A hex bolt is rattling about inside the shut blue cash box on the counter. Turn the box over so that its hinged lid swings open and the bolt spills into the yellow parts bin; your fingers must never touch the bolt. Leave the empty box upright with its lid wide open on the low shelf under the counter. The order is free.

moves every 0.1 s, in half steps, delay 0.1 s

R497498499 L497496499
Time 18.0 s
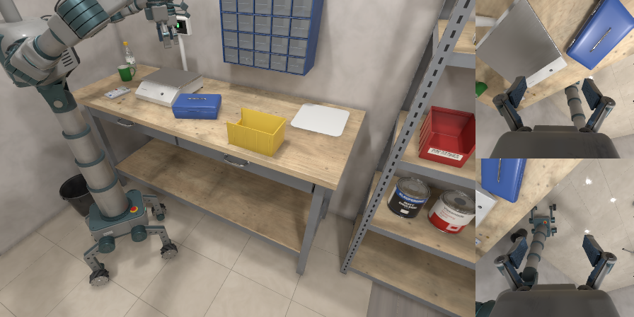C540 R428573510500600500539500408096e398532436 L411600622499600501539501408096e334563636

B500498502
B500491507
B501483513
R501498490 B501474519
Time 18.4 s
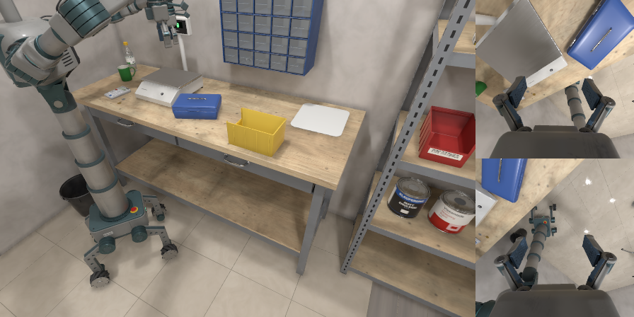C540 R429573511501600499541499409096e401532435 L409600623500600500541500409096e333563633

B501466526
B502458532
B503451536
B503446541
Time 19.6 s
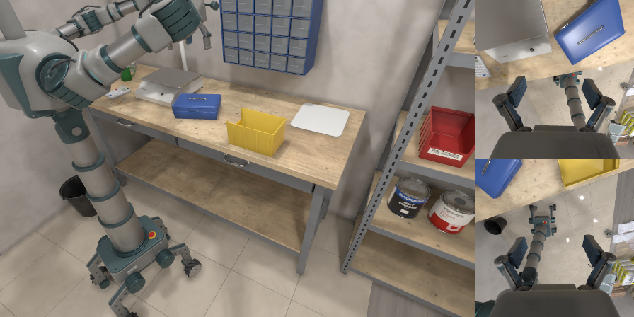C540 R464573499500600500573500432096e467532420 L402600595499600500574501432096e326563575

B504439547
B504443544
B503448540
B502454535
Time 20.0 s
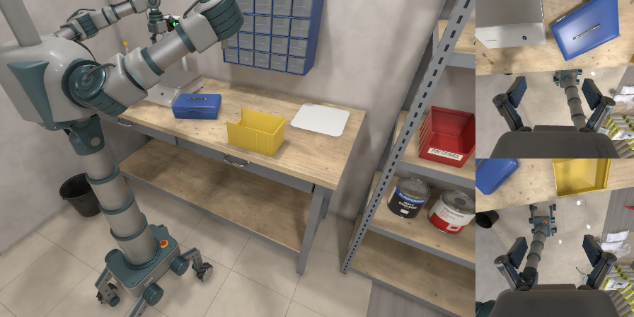C540 R477573499500600500582500443096e490531422 L403600585499600500582501443096e329563556

B502461530
B502469524
B501477518
B500485511
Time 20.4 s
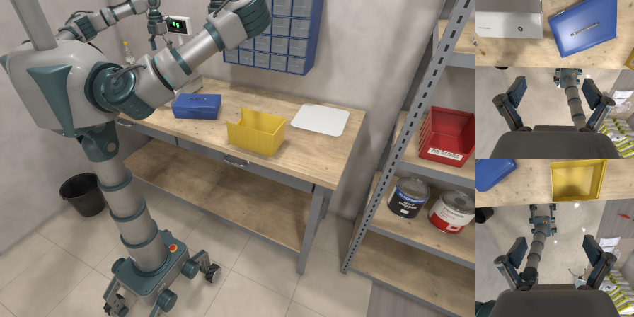C540 R484573500500600500586500449096e502531424 L403600580499600500586501449096e331563546

B500494505
hold
hold
hold
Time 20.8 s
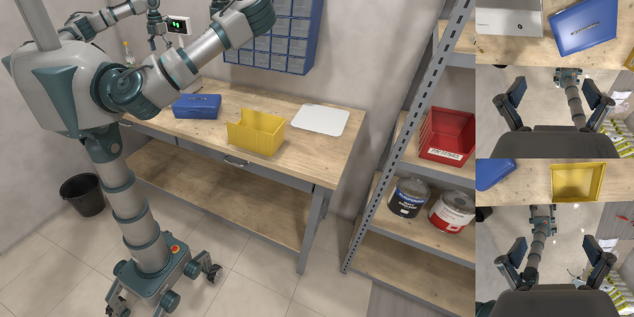C540 R484573501500600500587500450096e503531425 L402600580499600500587501450096e331563544

hold
hold
hold
hold
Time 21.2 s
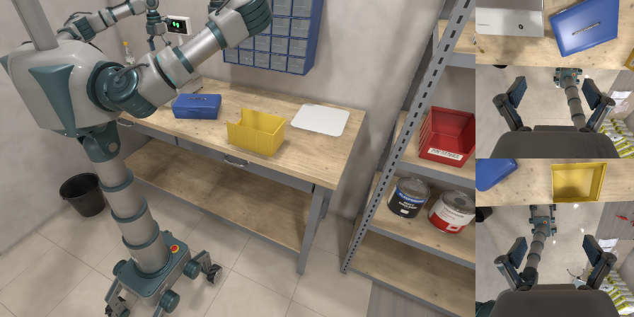C540 R484573501500600500586500450096e504532424 L402600580499600500587501450096e332563544

hold
hold
hold
R496504498e506526513 L496504498e510520501
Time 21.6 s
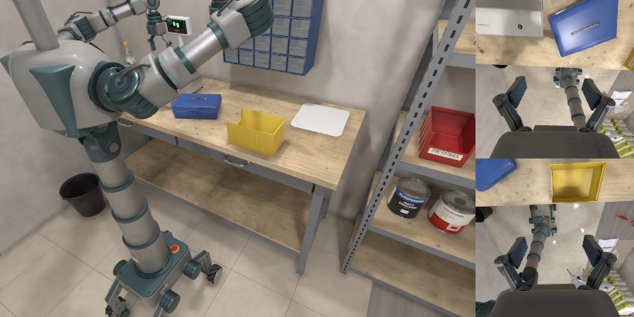C540 R484573501500600500586500450096e504532424 L403600580499600500587501450096e333563544

R498518497e512558518 L498518497e516548502
R501532497e514580522 L499534498e517568501
R502544499e513586523 L500544500e517574501
R500550500e510584520 L499548498e514574500
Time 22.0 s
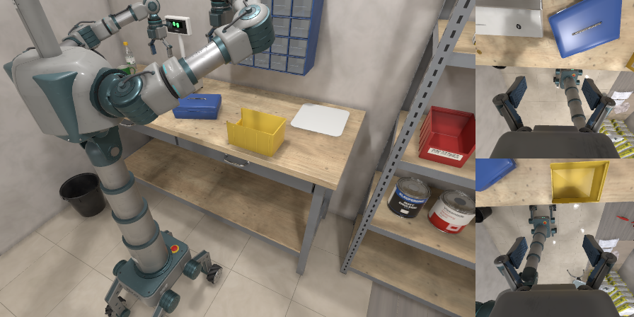C540 R484580501500600500586500450096e507547427 L402607580499600500587501450096e334576545

R498548497e507576517 L498546497e514568500
R498542497e505570516 L498542497e514562500
R498534497e503560515 L498536497e513554498
R498532497e500556514 L499532498e513550498
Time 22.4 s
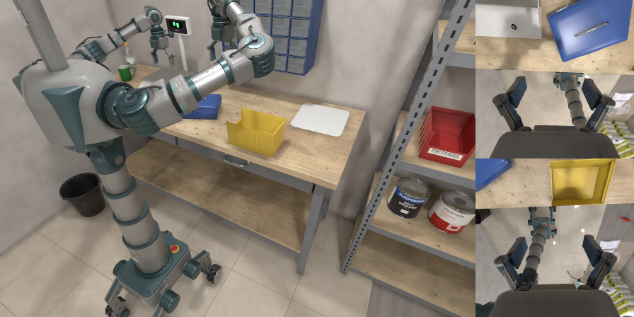C540 R484590501500600500586500450096e509562429 L402618580499600500587501450096e336590545

R499538498e501562516 L498536497e514556500
R499540498e501566516 L496540498e513558498
R499536498e501564516 L499538498e512548500
R498530497e499560517 L499530498e510536501
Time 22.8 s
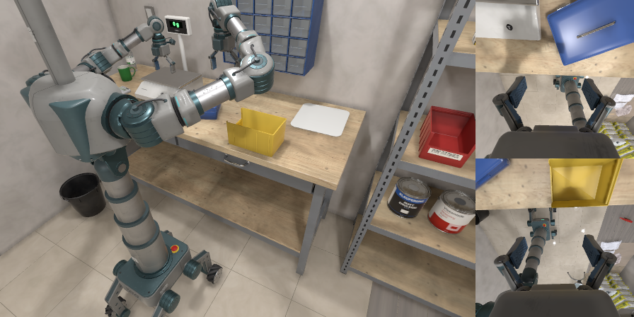C540 R484599501500600500586500450096e509576431 L402627580499600500587501450096e337602545

R498518497e498548518 L498516497e508526502
Re497526514
hold
hold
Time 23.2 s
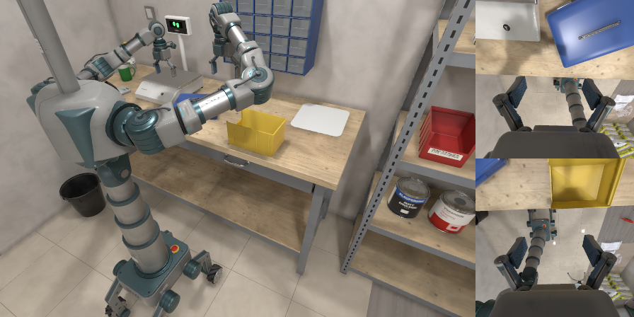C540 R484601501500600500586500450096e509582433 L402629580499600500587501450096e337605545

hold
hold
R475504514512492497460e497488499 L499502496505496497460
R452508529524484494460e496476493 L501508490511490495460e480506499
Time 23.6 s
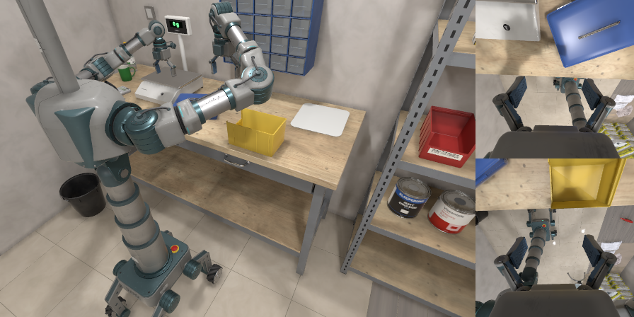C540 R482602502501600504588501452093e509581433 L403629580500600501587501451094e336606545

R443508533529482493460e497478495 L498508487513488494460e472500501
R443510533530480495460e497494502 L496506486512490492460e474502500
R444516534528480496460 L498508487512490492467e476506499
R446522535528480496460 L501510490512488492500e478502500
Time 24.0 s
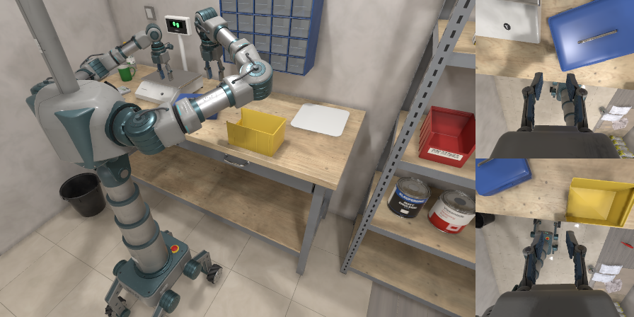C540 R470606510504597525594505466028e509578433 L403632577504599512591501459031e330607545

R448526537530482495500 L501508490512488492500e480504499
R448530537530482495500e499536520 L500508486512490492500e483502499
R448534537529480493500e500542522 L500508486512490492500
R446542538529480493500 L500510488513490494500
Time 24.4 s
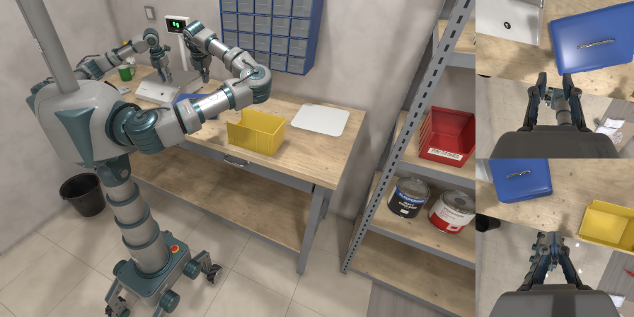C540 R459613518503589545598506481000e508585436 L403634575508597521594499466029e325607545

R447548539530482495500 L500508488513490494500
R449558538530482495500 L501508487512490492500
R450566540530480495500 L501508487512488492500
R451572539528482496500 L500508488512488492500
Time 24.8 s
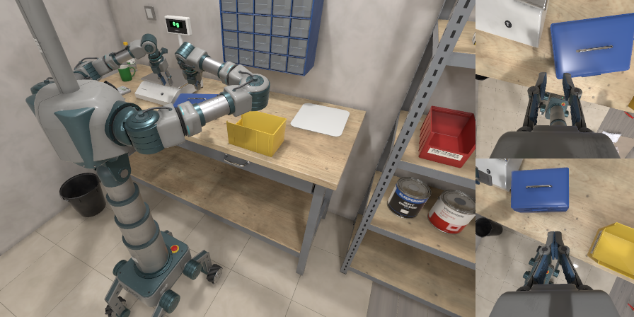C540 R448625527499577563600504496000e507594441 L403637573511594532597497474029e322610544

R456580536524486496500 L501508487511490495500
R463584534519486497500 L500508486511490495500
R470586531517490496500 L500508486512490492500
R475590528512492497500 L501508487512490492500
